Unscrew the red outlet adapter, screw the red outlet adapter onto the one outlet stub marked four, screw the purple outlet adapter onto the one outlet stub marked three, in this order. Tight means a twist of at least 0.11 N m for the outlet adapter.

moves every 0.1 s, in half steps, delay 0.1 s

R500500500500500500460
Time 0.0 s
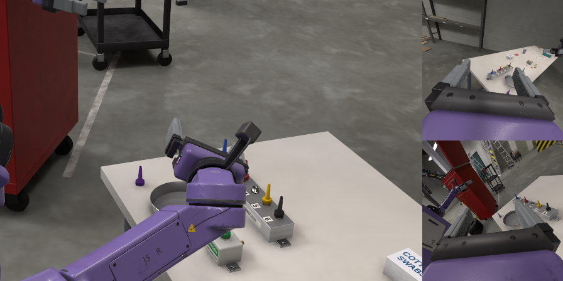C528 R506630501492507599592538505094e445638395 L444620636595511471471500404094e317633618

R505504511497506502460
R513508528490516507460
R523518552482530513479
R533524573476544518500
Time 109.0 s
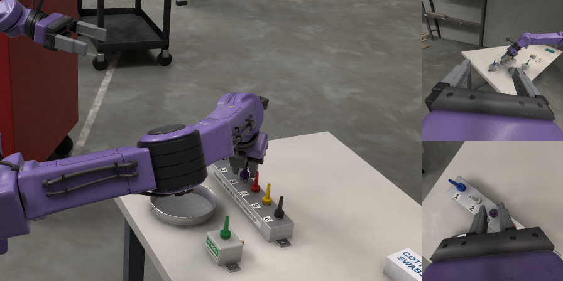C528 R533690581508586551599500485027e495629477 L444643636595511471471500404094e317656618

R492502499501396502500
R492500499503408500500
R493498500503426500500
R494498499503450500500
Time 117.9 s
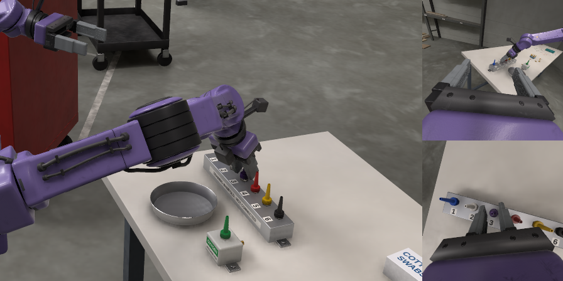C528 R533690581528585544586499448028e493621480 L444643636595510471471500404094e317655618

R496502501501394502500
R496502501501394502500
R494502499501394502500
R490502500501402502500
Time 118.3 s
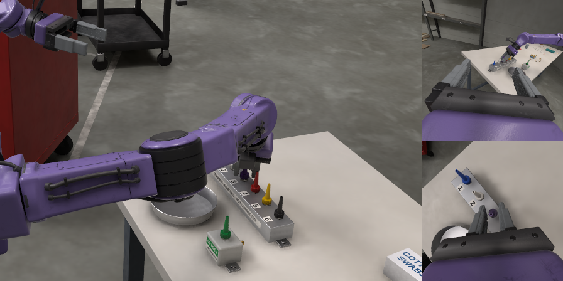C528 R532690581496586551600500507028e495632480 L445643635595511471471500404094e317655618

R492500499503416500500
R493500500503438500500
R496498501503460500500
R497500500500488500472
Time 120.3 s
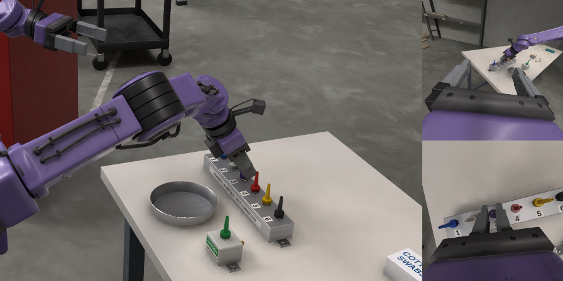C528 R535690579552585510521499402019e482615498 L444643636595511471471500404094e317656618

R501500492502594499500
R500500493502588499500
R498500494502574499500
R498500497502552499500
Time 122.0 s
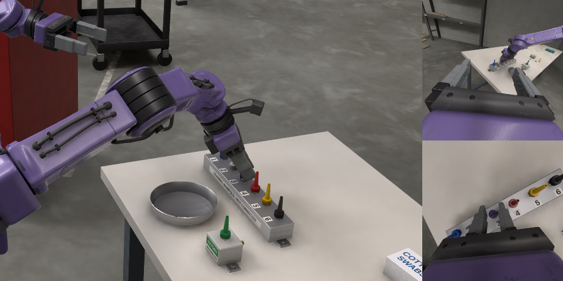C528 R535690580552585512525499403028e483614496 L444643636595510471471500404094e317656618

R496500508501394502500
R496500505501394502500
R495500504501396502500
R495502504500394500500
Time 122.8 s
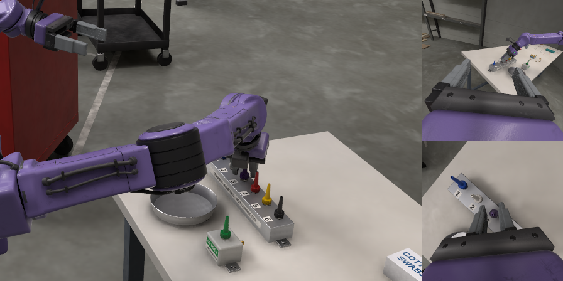C528 R532690581505586551600499492028e495630479 L444643636595511471471500404094e317655618

R492502499501410502500
R492500499503426500500
R494500499502450499500
R497498500502474499472
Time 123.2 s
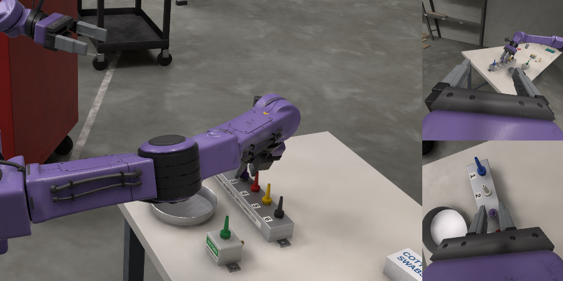C528 R531690581478585548591500541028e492637489 L445643636595511471471500404094e317655618

R500500500500502500500
R503500500500528500500
R506500501500556500500
R506500501500576500500
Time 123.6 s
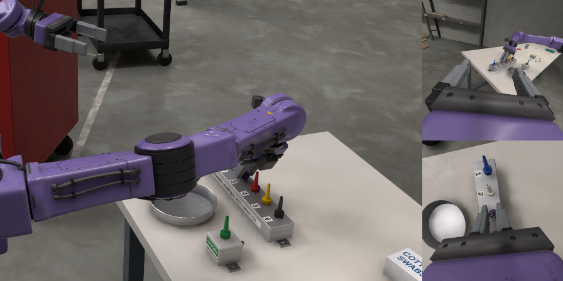C528 R531690581480585548592500539019e494636486 L444643636595510471471500404094e317655618

R507500500500588500500
R507500500500592500500
R509500499500594500500e491434484
R508500497500594500500
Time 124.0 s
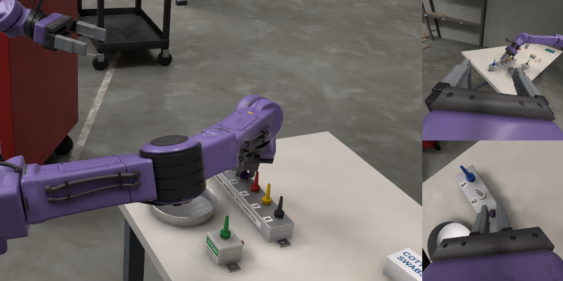C528 R532690581506585552599500489019e495628477 L444643635595510471471500404094e317656618

R508500497500594500500
R506500495500594500500
R506500495500594500500
R505500494500594500500
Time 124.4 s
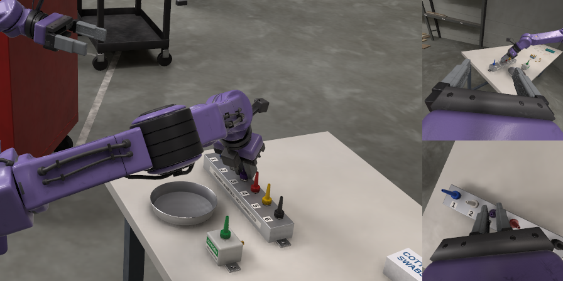C528 R534691581533585541579499439019e490616484 L444643636595510471471500404094e317656618

R505500494502594499500
R503500493502594499500
R503500493502596499500
R501500492500596500500
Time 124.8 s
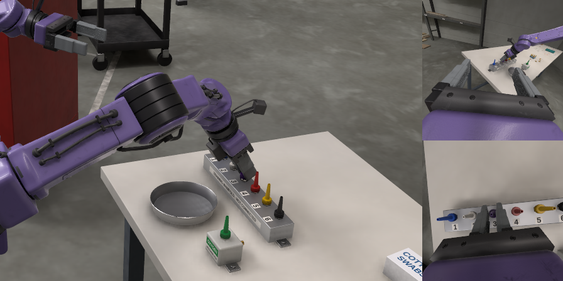C528 R534691580550585518535499406019e483614497 L444643636595511471471500404094e317656618

R501500492500596500500
R501500492502592499500
R500500493502580499500
R499500496502564499500
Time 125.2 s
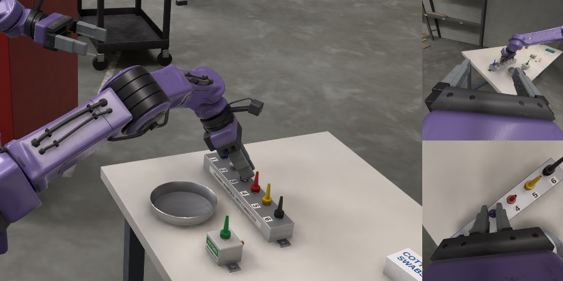C528 R535691579552585489480499402019e475622511 L444643636595511471471500404094e317656618

R498500497502540499500
hold
hold
hold
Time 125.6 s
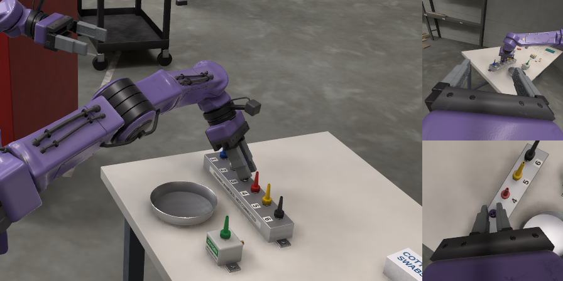C528 R534691578548585477459499409019e471628516 L445643636595511471471500404094e317656618

R500500500
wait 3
R500500500500484500510
R501500502500464500508
R502500503500436500500
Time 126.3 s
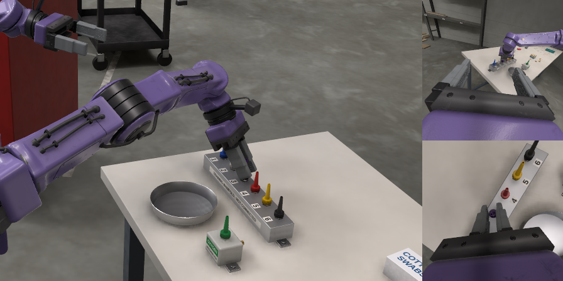C528 R534691578549585479463499407029e473625514 L444643636595510471471500404094e317656618

R502498506501414502500
R500498507501402502500e548436406
R497498510501396502500
R496498508501396502500
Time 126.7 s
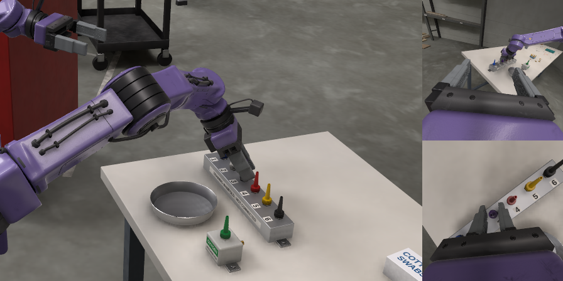C528 R535691579553585504510499401027e481614500 L444643636595510471471500404094e317656618

R496500508501396502500
R496500508501396502500
R495500506501394502500
R496500505501394502500
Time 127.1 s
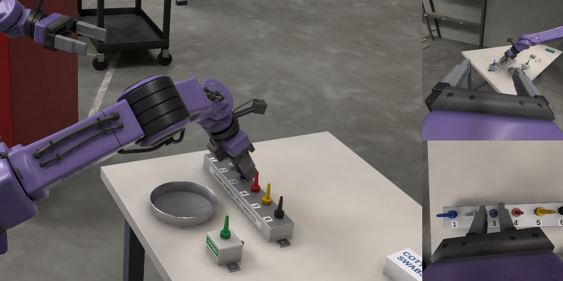C528 R534691581540585534566499424027e489616485 L444643636595510471471500404094e317656618

R497500502503394500500
R497500502503396500500
R496502501503396500500
R494502499501396502500
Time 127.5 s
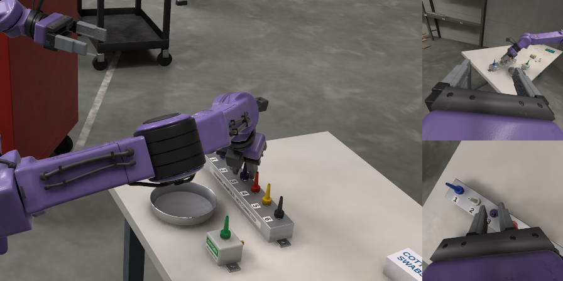C528 R533690581513585550597499476027e495627478 L444643636595511471471500404094e317656618

R493502497501398502500
R492500499501408502500
R493500500501426502500
R493500500503450500500
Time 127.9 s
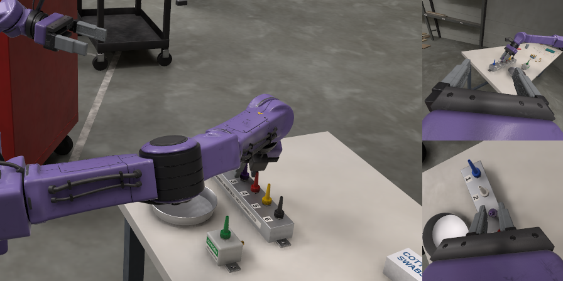C528 R532691581483585549595500532027e493636487 L445643636595511471471500404094e317656618

R497500500502474499473
R500500500499502498500
R504500499499528498500
R506500501499556498500
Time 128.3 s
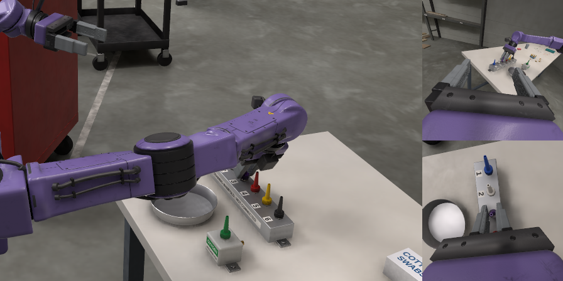C528 R531691581477585547590500544019e492636489 L444643636595511471471500404094e317656618

R507500500502576499500
R507500500502588499500e513452439
R509500499503592500500
R508500497500594500500
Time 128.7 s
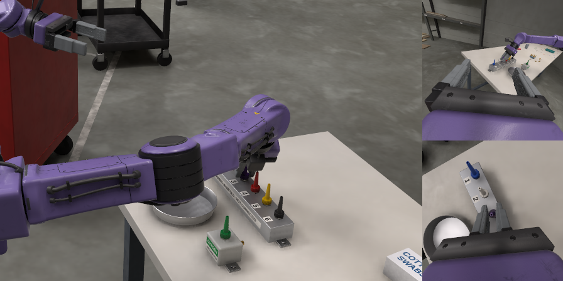C528 R532691581499585553600499503019e495630478 L444643635595510471471500404094e317656618

R508500497500594500500
R506500495500594500500
R506500495501592502500
R505500494501592502500
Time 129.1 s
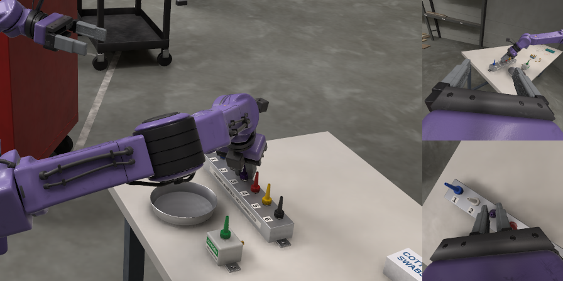C528 R533691581527585545586499450019e491618481 L444643636595510471471500404094e317656618

R505500494500594500500
R504500492500594500500
R503500493502594499500
R501498492502594499500
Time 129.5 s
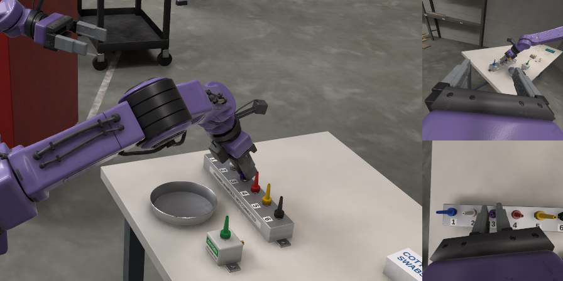C528 R534691580547585524548499412019e484613494 L444643636595510471471500404094e317656618

R501500492502594499500
R501500492500594500500
R500500493502592499500
R498500494502580499500
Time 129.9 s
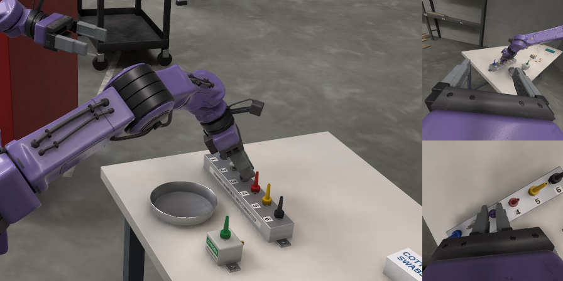C528 R535691579553585496494499400019e476619508 L444643636595511471471500404094e317656618

R498498494502562499500
R498500497502538499500
hold
hold
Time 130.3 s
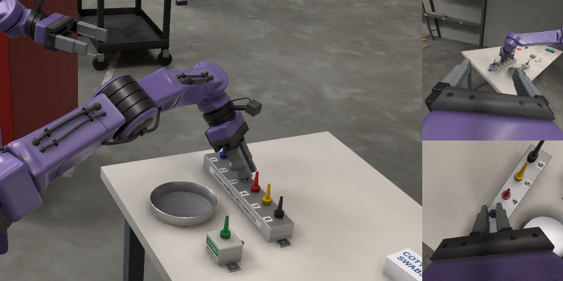C528 R535691578548585478460499408019e472627516 L445643636595511471471500404094e317656618

hold
hold
R500500500500484500510
R501500502500464500509
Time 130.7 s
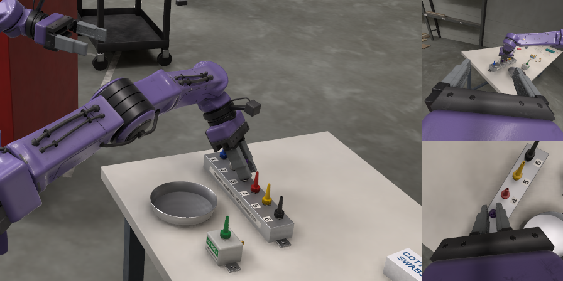C528 R535691578549585479461499408023e472627516 L445643636595511471471500404094e317656618

R502500503500436500500
R502498506500416500500
R499498508501402502500
R497498510501396502500
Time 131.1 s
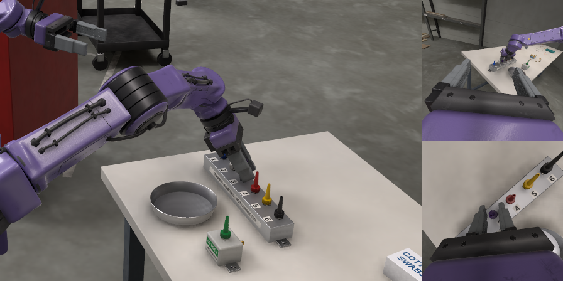C528 R535691579553584500503499400028e479616504 L444643636595510471471500404094e317656618

R494498509501396502500
R496500508501396502500
R496500508501396502500
R496500505501396502500
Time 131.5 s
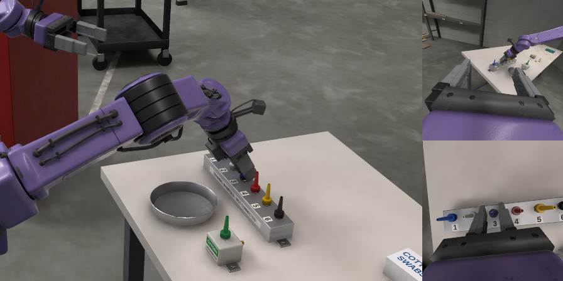C528 R534691580543585531560499420028e487615488 L444643636595510471471500404094e317656618

R495500504501396502500
R495500504501396502500
R497502502500396500500
R496502501501396502500
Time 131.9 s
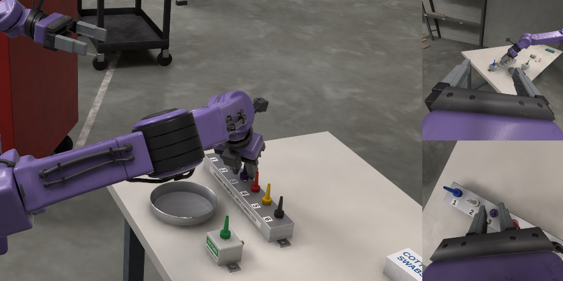C528 R533690581517585549595499468028e494624478 L444643636595511471471500404094e317656618

R494502499501396502500
R492500499501398502500
R492500499503410500500
R493500500503426500500
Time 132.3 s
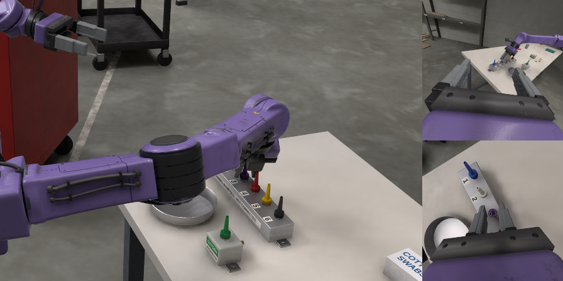C528 R532691581486585550597500526028e494634483 L445643636595511471471500404094e317656618

R494500499501450502500
R496500501500474500472
R500500500500502500500
R503500500499528498500
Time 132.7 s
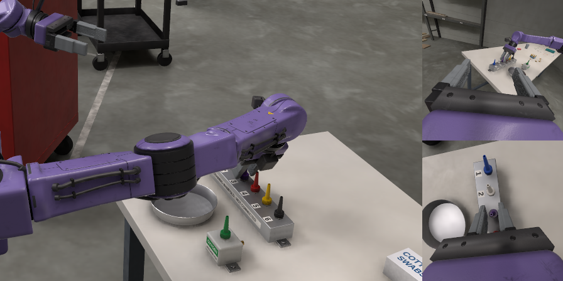C528 R531691581476585547589500545019e492637490 L444643636595511471471500404094e317656618

R506500501499554498500
R507500500502574499500
R507500500502588499500e513452439
R509500499502592499500
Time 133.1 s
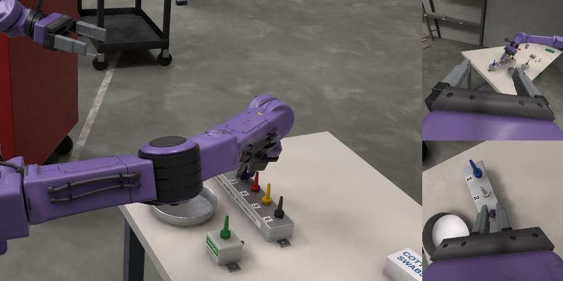C528 R532691581495585552600500509019e495632480 L444643635595510471471500404094e317656618

R509500499500594500500
R508500497500592500500
R508500497500592500500
R506500495500592500500
